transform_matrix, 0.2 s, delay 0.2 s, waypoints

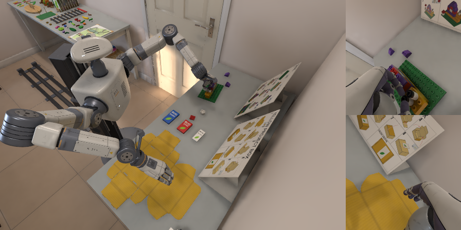R 463 -377 130, 0 0 -100, 100 0 0, 96, tips 15 -12 123, 21 106 124, 4 106 125, -13 107 122, -28 104 102. L 610 272 85, -1 -2 -100, -50 -86 2, 4, tips 18 -33 107, 19 -59 108, 7 -45 63, -10 -42 56, -22 -42 51. Base. Camera 614 -660 930, -16 61 -78, 97 24 -2
right matrix: -0.001 1.000 -0.001 0.463 1.000 0.001 0.002 -0.377 0.002 -0.001 -1.000 0.130; gripper: 0.096; thumb: 0.015 -0.012 0.123; index: 0.021 0.106 0.124; middle: 0.004 0.106 0.125; ring: -0.013 0.107 0.122; little: -0.028 0.104 0.102
left matrix: 0.864 -0.503 -0.009 0.610 -0.503 -0.864 -0.015 0.272 0.000 0.018 -1.000 0.085; gripper: 0.004; thumb: 0.018 -0.033 0.107; index: 0.019 -0.059 0.108; middle: 0.007 -0.045 0.063; ring: -0.010 -0.042 0.056; little: -0.022 -0.042 0.051
base: 0.000 0.000 0.000

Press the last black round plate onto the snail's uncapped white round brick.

right matrix: -0.001 1.000 -0.001 0.463 1.000 0.001 0.002 -0.377 0.002 -0.001 -1.000 0.131
left matrix: 0.869 -0.495 0.000 0.609 -0.495 -0.869 -0.019 0.271 0.010 0.016 -1.000 0.078; gripper: 0.000; thumb: 0.018 -0.037 0.104; index: 0.019 -0.054 0.106; ring: -0.010 -0.041 0.057
